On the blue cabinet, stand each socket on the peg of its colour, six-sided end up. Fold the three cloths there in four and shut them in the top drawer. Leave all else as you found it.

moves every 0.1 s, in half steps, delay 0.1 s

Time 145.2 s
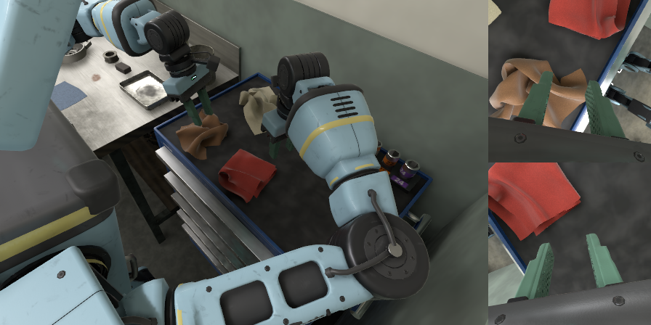C551 R529625360496600507586500551037e543588282 L478625389528595484449500414037e396582431

R544496520503508500500 L481490537503488503500
R532496513503506500503 L487492526501492501500
R516500507 L492498512
R506500503 L497500503
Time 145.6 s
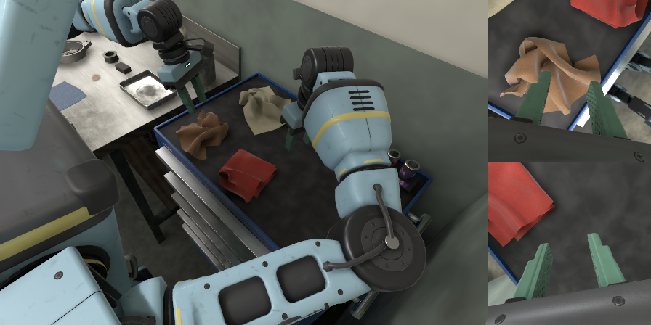C551 R538624364495599509589500546040e542587284 L474623396527595487456500410040e389580432

hold
L500500500
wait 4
R500498500
hold
hold
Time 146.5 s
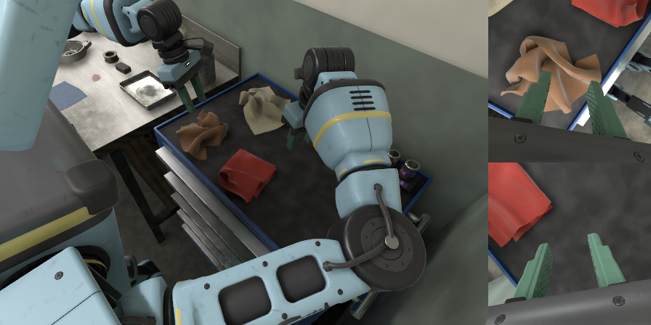C551 R538624364495599509589500546040e542587284 L474623396527595487456500410040e389580432

hold
B496500500
B486500500
B472500500
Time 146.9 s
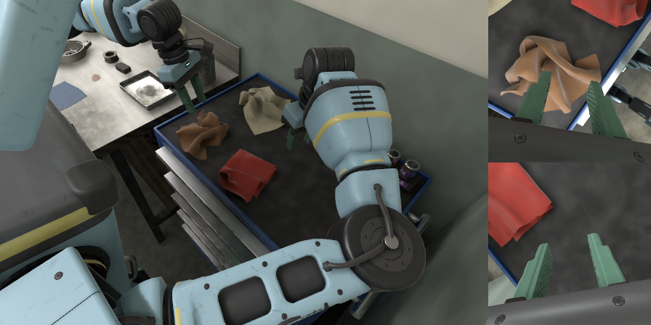C551 R537625363495599509589500546040e541587282 L473623395526596486456499410040e387580431

B458500500
B448500500
B443500501
B443500501
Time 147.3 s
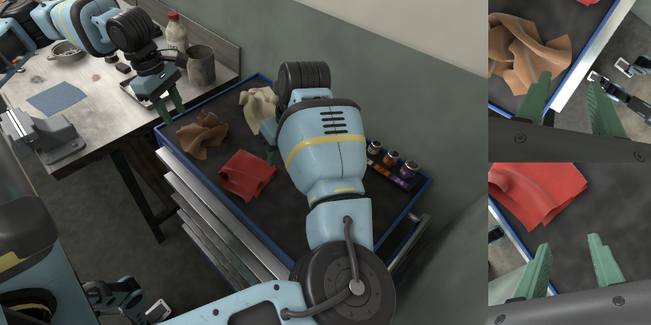C551 R521624348495599509589500546040e525587268 L456622380527595487456500410040e371580416

B447500500
B455500500
B467500500
B481500500
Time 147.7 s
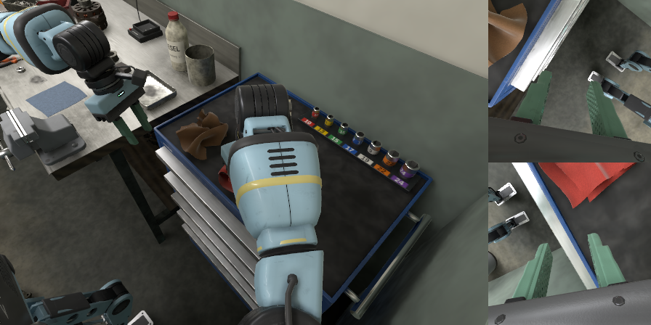C551 R505624333496599509589499546040e510587254 L441622365527595487456500410040e356580402

hold
hold
hold
hold
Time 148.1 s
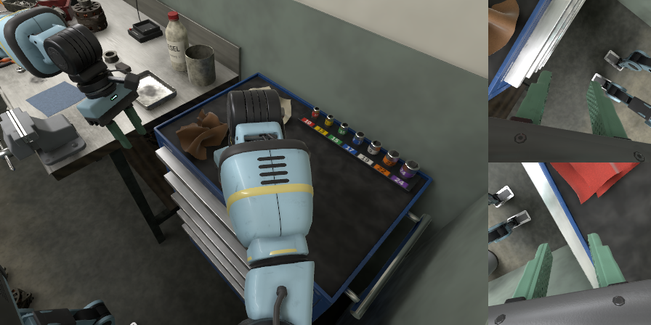C551 R505625333495599509589500546040e509587253 L441623366527595487456500410040e356580401

hold
hold
hold
hold
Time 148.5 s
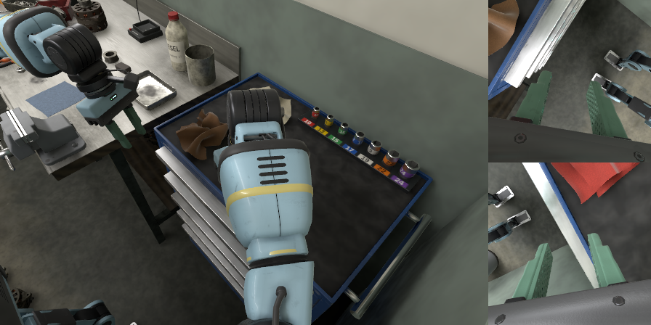C551 R505624333495599509589500546040e509587253 L441623365527595487456500410040e355580401

hold
hold
L499504499503502497500
L499510499507502496500
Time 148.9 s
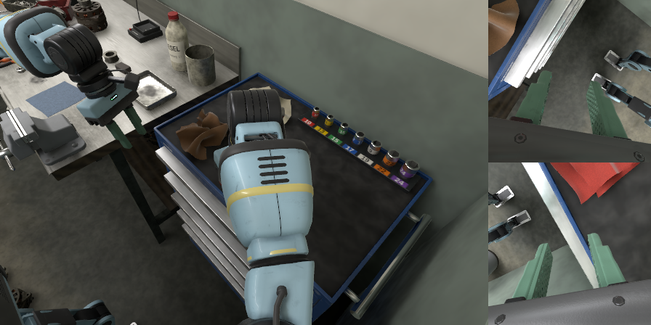C551 R505624333495599509589500546040e509587253 L440623365527595487456501410040e355580401

L499516499510504493500
L499520499514506488500
L497528500518508487500
L497532500521510484503
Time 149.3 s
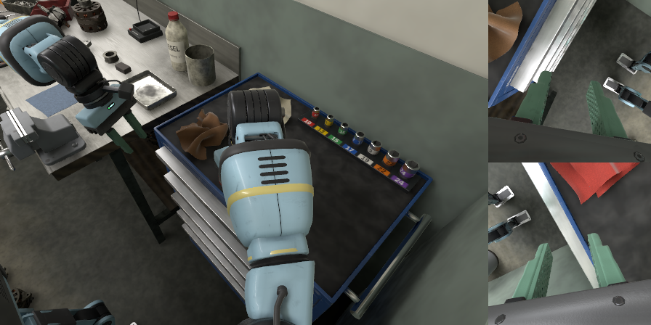C551 R505624333495599509589500546040e509587253 L440627365533594495453511412040e354581401

L497534500522510482500
L500534500524510484500
L501532501525510482500
L501534501523510481500
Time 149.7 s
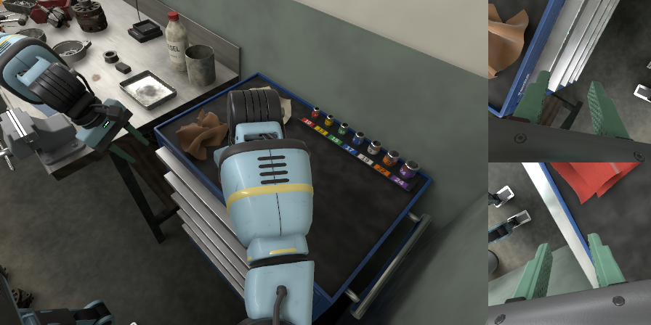C551 R505624333495599509589500546040e509587253 L440635365546588509449535421043e350586402

L503534503522510482500
L504532501522510482503
L504532501523510481500e493524499
L503532503523510481500
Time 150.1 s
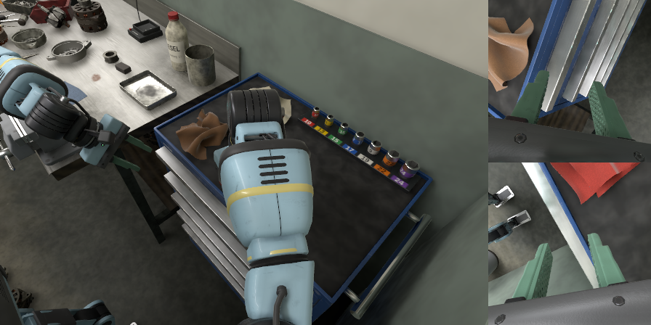C551 R505624333495599509589500546040e509587253 L441642365559578520450555434046e348592402

L506532503522510482500
L506534503524508484500
L507532504525510482500
L509532505523510481500
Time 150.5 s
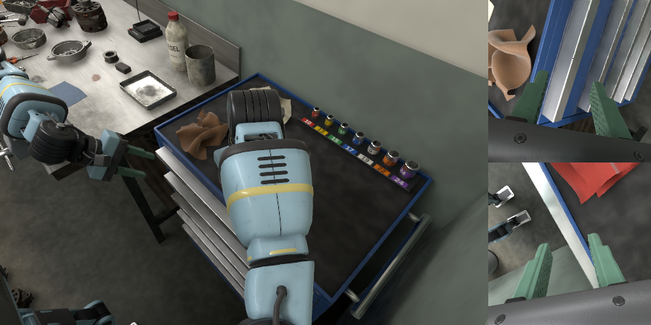C551 R505624333495599509589500546040e509587253 L442650366570565528454572449046e347600401

L510534507523510481500
L513532507523510481500
L516532507523510481500
L517532508522510482500
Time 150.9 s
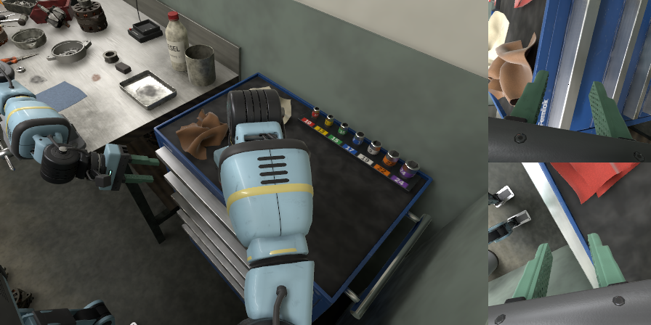C551 R505624333495599509589500546040e509587253 L444657367581549532461586467046e345610399

L519532509522510482500e501532490
L517532508522510482500e504530490
L514528508519508485500
L513522507517506488500
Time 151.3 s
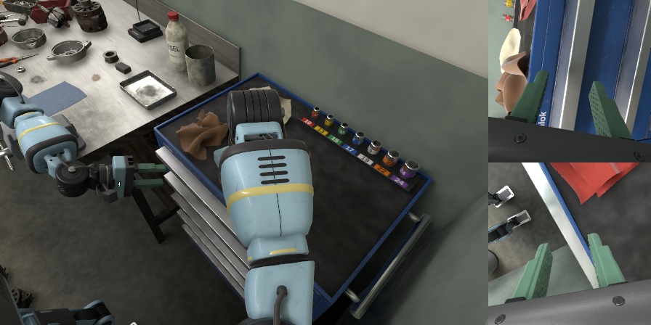C551 R505624333495599509589500546040e509587253 L448664369588533533470594484046e345617397

L510516504511504491500
L506512503508504494500
hold
L501502501
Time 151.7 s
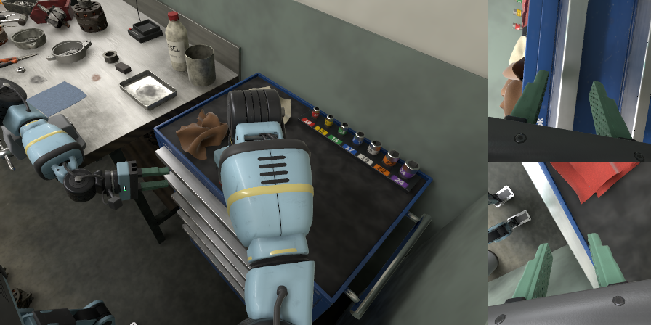C551 R505624333495599509589500546040e509587253 L450667370591527533475596491046e346619396

hold
L500500500
L500500500
L506502503
L513502507
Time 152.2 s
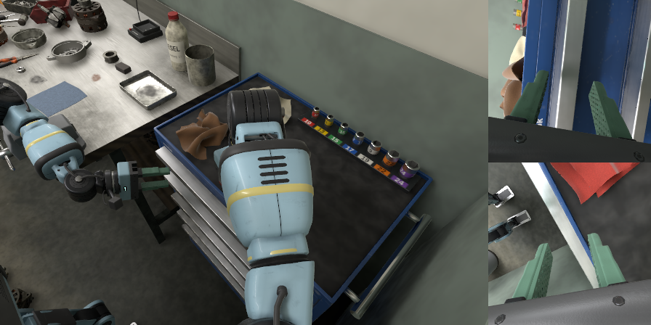C551 R505624333495599509589500546040e509587253 L450667370591527533475596491046e346620396

L523504508
L530508512
L533508512
L533506512
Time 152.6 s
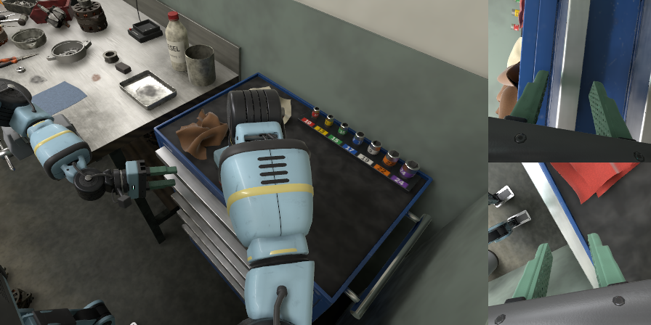C551 R505624333495599509589500546040e509587253 L456669373591527533475596491046e350620395

L524506509e523498499
L516504507e517496499
L509502503
hold
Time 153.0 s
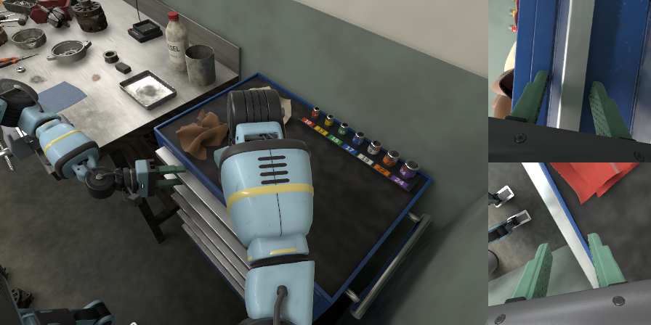C551 R505624333495599509589500546040e509587253 L460669374591527533475596491046e354620395

hold
hold
L500500500500500500460
L500500500500500500460
L500500500500500500461
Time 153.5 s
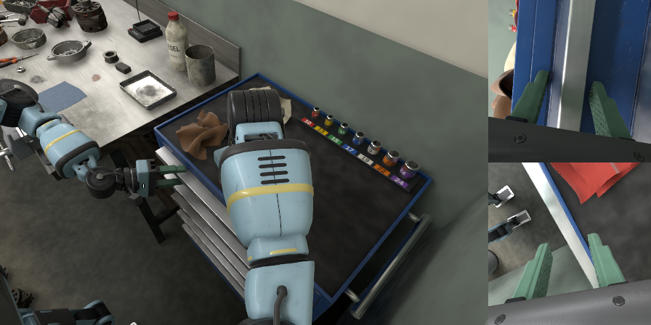C551 R505624333495599509589500546040e509587253 L460669374591527533475596491039e354620395

hold
hold
hold
L499500499
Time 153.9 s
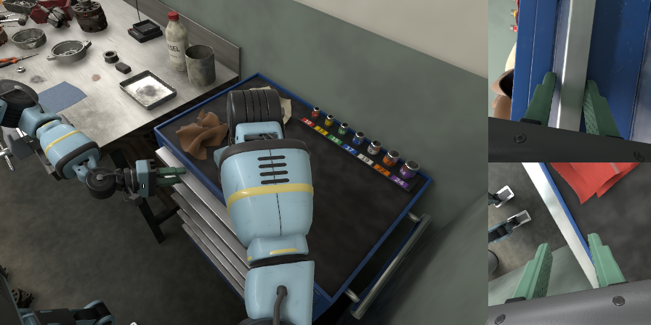C551 R505624333495599509589500546040e509587253 L460669374591526533476597491030e354621395

hold
L496500496
L493500493
L491500492
L490500490
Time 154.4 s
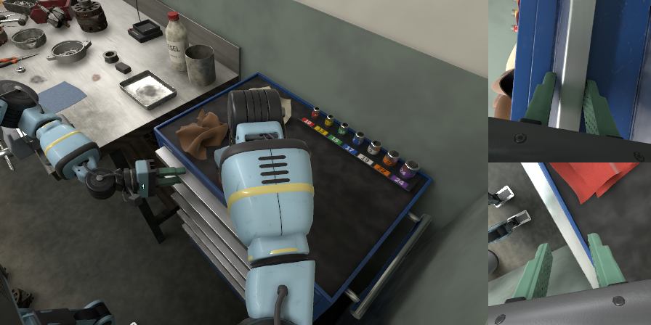C551 R505624333495599509589500546040e509587253 L460669374591525533476597491030e353621395

L488500489
L488500489
hold
L488500489499500504500
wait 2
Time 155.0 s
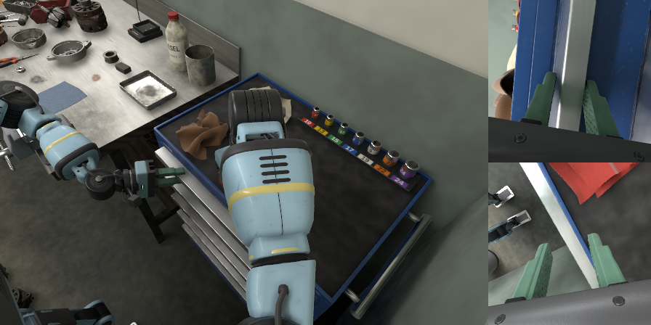C551 R505624333495599509589500546040e509587253 L460669374591525533477597492030e353621394

hold
L487500488
L484500485
L483500484
L481500482
L483500484
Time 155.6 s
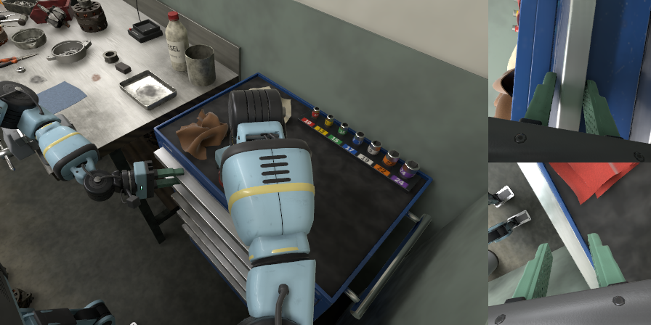C551 R505624333495599509589500546040e509587253 L459669373591525533477597492030e352622394

L484500485
hold
hold
hold
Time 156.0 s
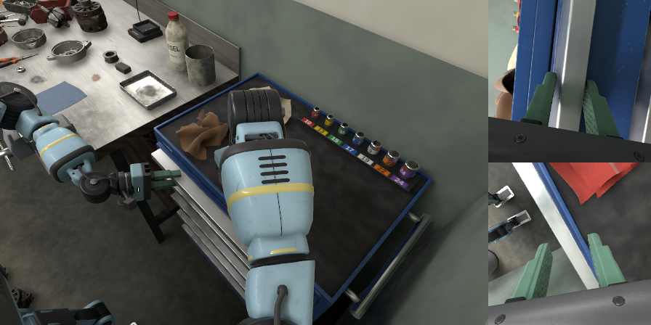C551 R505624333495599509589500546040e509587253 L457669371591525533477597492030e352622394

hold
L488500489
L483500484
L477500478
L472500474
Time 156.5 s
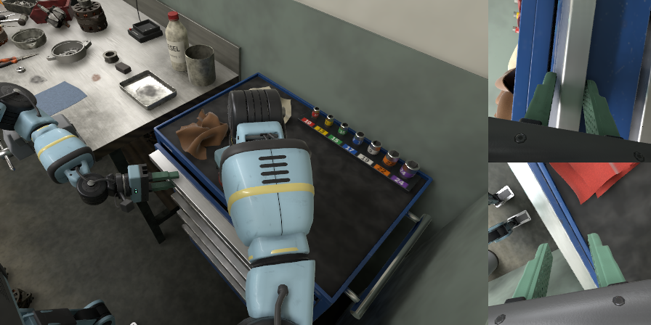C551 R505624333495599509589500546040e509587253 L455669369591525533477597492030e350623394

L465500467e490500502
L455502458e490504499
L448502451e487510496
L490496499500500500500 B500500500
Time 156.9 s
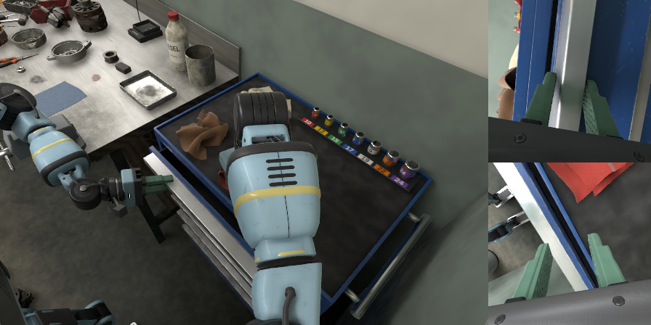C551 R506625333495599509589501546040e509587253 L453669367591524534477597492030e349623394

hold
hold
R492496503
hold
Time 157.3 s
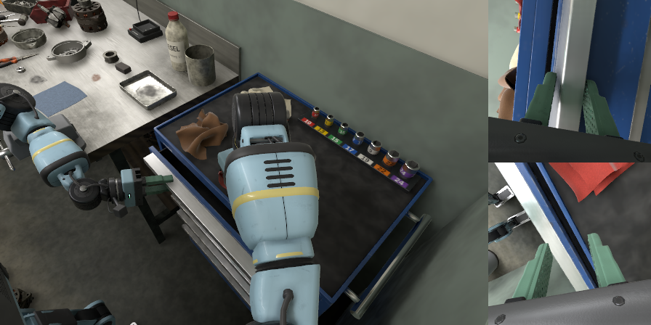C551 R506625332495599509589500546040e509587253 L452669367591524534478597492030e349623394

L492498503500500500500
hold
L490498502500500500500
L492500503e506494503
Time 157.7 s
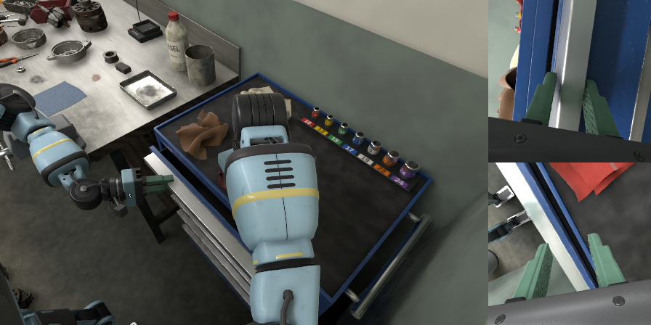C551 R506625332495599509589500546040e509587253 L453669367591523534478597492030e349623394

L492500500500500500500e516484507
L490500502e524476509
L497500509499500501500e489504498
hold
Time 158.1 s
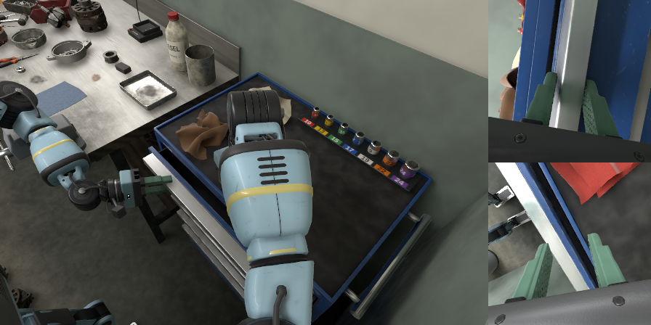C551 R505624333495599509589500546040e509587253 L452669367592522533480598492029e351622394

L499500499500500500500
hold
hold
hold
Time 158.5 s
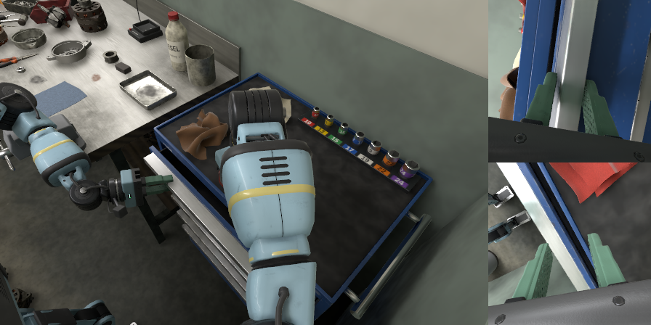C551 R505624333495599509589500546040e509587253 L453669367592521534481598492029e351623394

L500500497e519484506
Le536466512
Le546456513
L500502497e548452510
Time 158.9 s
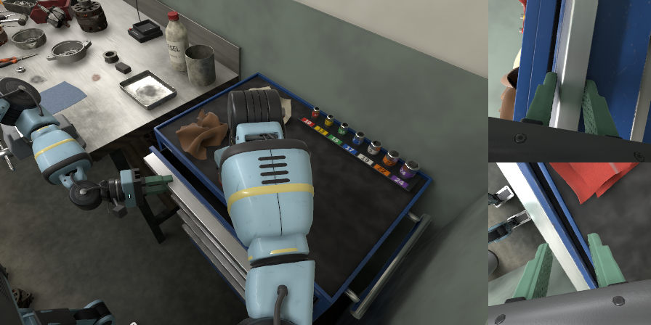C551 R505624333495599509589500546040e509587253 L453669367592520533482598492029e357617396

Le553452505
Le555450503
Le557450498
Le558450494
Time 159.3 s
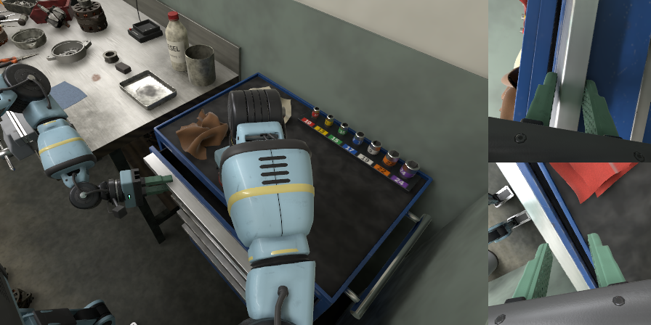C551 R505624333495599509589500546040e509587253 L453669367592519533482598492028e369608396

Le560448488
Le560450485
L501502499e541464489
Le517482497
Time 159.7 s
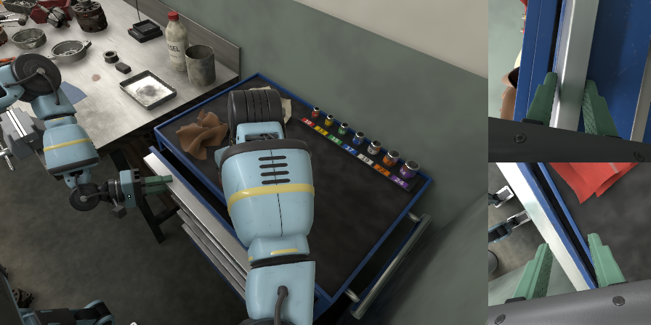C551 R505624333495599509589500546040e509587253 L453669367592519533483598492028e380600393

hold
hold
hold
L497502494
L493502493e486502506
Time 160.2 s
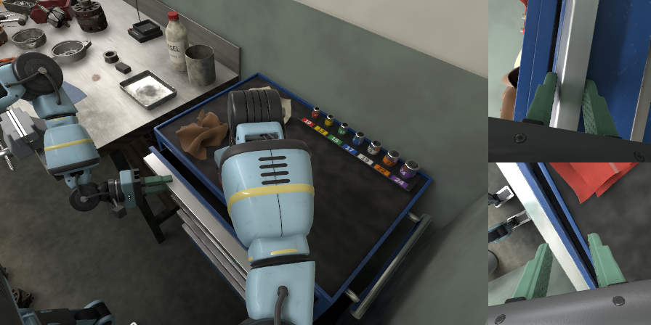C551 R505624333495599509589500546040e509587253 L453669367592519533483598492028e380600393

L485502486499502507500e479508508
L478502479e479510508
L475502474e473516508
L472502471497502509500e468520508
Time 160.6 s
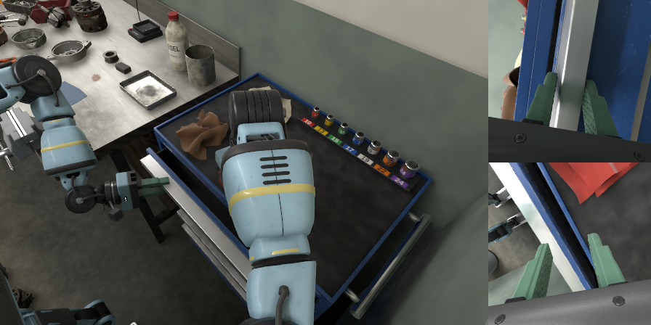C551 R505624333495599509589500546040e510587253 L449669364592519534483598492028e375604395

L469502471e465522508
L468502470e463524507
L469502471499502510500e463524504
L469502471e463524504
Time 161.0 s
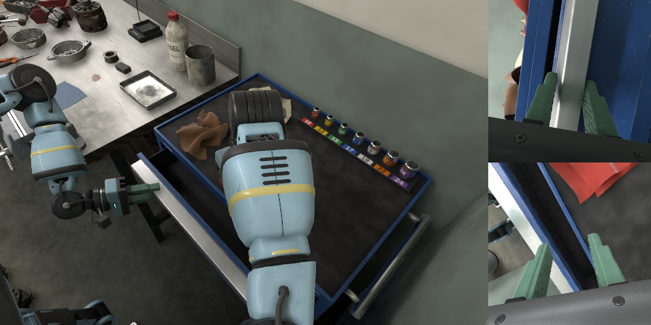C551 R505624333495599509589500546040e509587253 L443669358592520533482598492029e368611396

L471502470e463524501
L469502468496502510500e463524501
L468502470e463524498
L469502468e463526498
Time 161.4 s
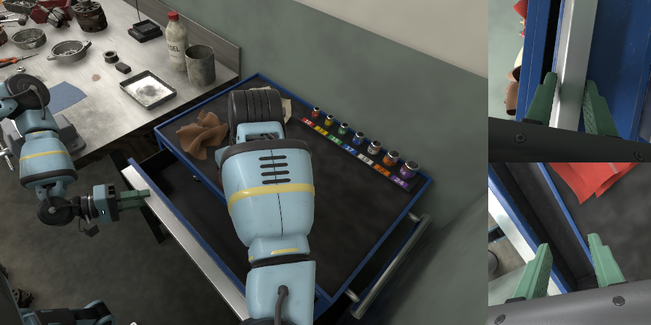C551 R505625333495599509589500546040e509587253 L438669353592521533481598492029e360618395

L469502471499502510500e463526496
L469502471e462526494
L471502470498502511500e463526493
L469502468e464526491
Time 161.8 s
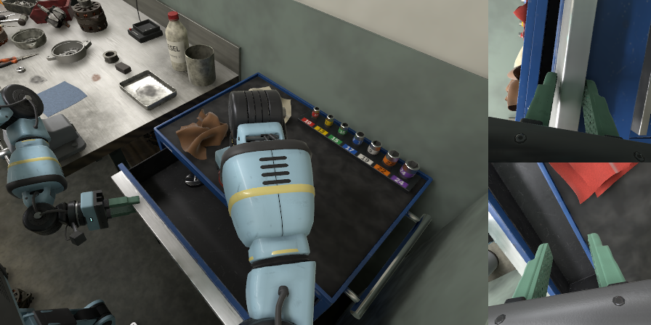C551 R505624333495599509589500546040e509587253 L433669349592522533479598492029e354623394

L500500500500500500500
hold
hold
hold
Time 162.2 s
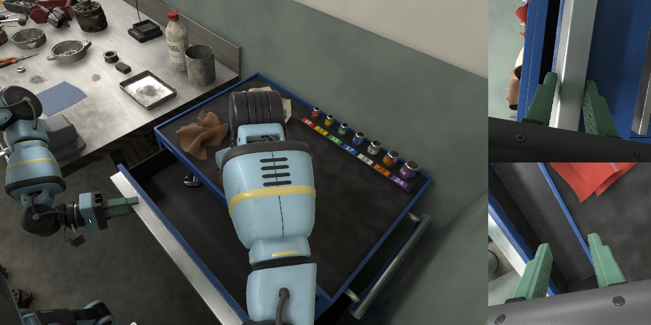C551 R506625333495599509589500546040e509587253 L433669349592521534480598492029e353624393

hold
L499500501500500500500
Le513492501
Le500500500
hold
R500500500 L500500500500500500500
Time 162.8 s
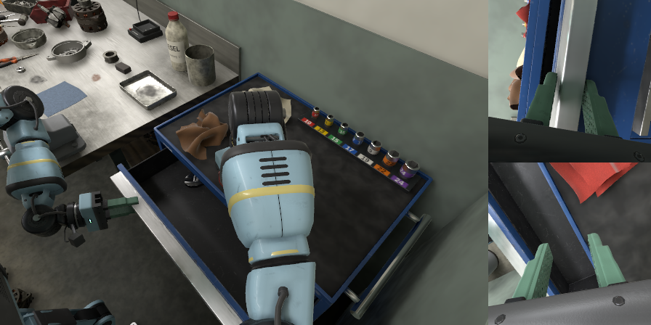C551 R505624333495599509589500546040e509587253 L433669349592520534481598493028e354624393

hold
hold
hold
hold
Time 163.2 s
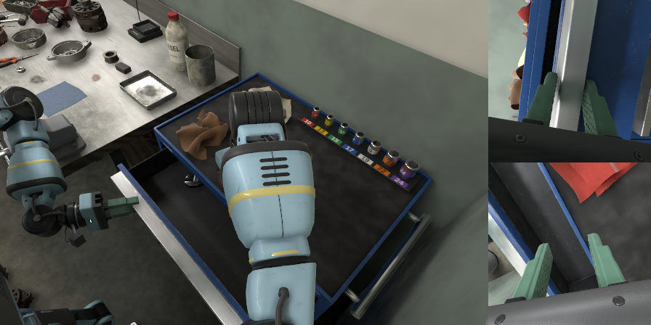C551 R505625333495599509589500546040e509587253 L433669349592519534482598493028e354624393

L499500501500500500500
Le510496501
Le517490502
L497500503499500501500e493500499
hold
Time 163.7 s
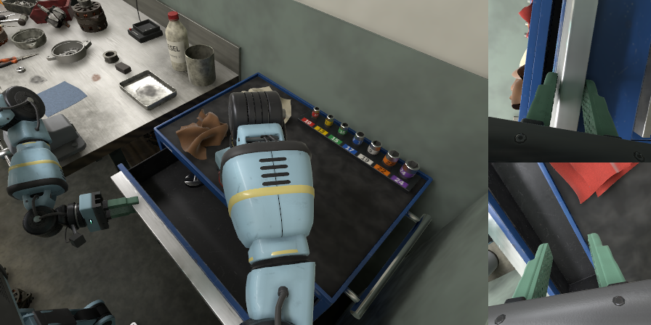C551 R505625333495599509589500546040e509587253 L433669349592518534484598493028e355624393

L497500503500500503532
L496500499499500501500
hold
hold
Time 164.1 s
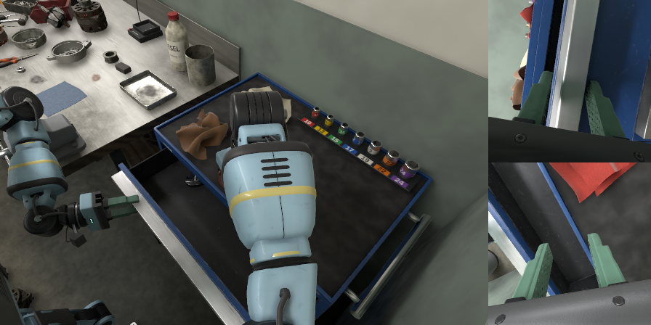C551 R505624333495599509589500546040e509587253 L433668349592517534484599494052e354624393

hold
hold
hold
hold
L496504499499500504500
